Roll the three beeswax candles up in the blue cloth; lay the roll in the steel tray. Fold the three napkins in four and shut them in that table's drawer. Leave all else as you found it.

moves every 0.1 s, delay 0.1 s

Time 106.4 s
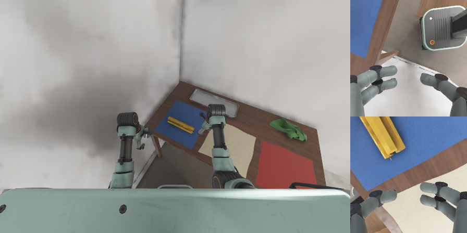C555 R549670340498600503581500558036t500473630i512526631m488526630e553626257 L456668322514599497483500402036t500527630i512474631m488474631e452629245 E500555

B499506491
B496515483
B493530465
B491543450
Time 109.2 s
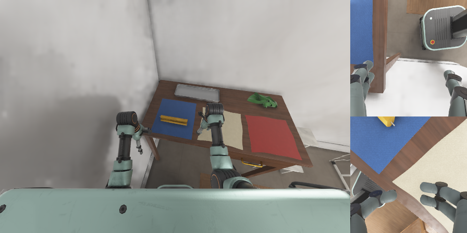C555 R546671343498600503582500558036t500473630i512526631m488526630e548625262 L453668325514599498483500402126t500575646i512426647m488426647e446629249 E500555

Rt500497503i500503503m500503503 Lt500501500
Rt500487511i500515511m500515512
Rt500469517i500533516m500533517
Rt500461513i500541512m500541512
Rt500471506i500528505m500528505
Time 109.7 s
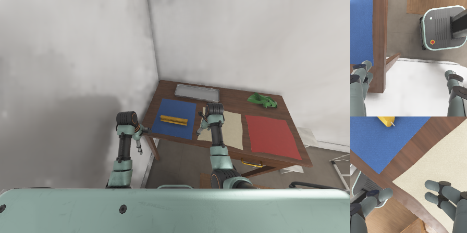C555 R546671343498600503582500558081t500452645i512549645m488549646e548625262 L453668325514599498483500402126t500576646i512426647m488426647e446629248 E500555

Rt500481499i500513500m500514500
Ri500507499m500507499
hold
Rt500500499i500500499m500500499 Lt500498500i500501500m500502500
R500500499500499500500t500510500i500488500m500489500 L501500500t500490500i500510500m500510500
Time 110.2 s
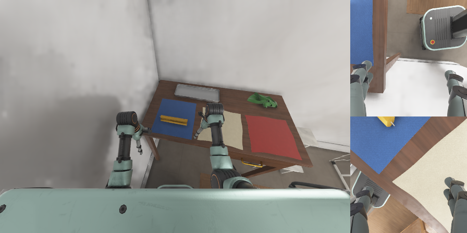C555 R546671343498600503582500558126t500426646i512573647m488573647e548625262 L453668325514599498483500402126t500575646i512427647m488427647e446629248 E500555

R499500499501497501500t500512500m500488500 L503500503t500488500i500512500m500512500
R498500498501496501500t500511500i500489500m500489500 L504501505t500489499i500511499m500511499
R499501498501496501500t500508500i500489500m500489500 L504501505501500499500t500492499i500510499m500511499
R498501499501496501500t500506500i500489500m500489500 L504501505t500494500i500511500m500511500
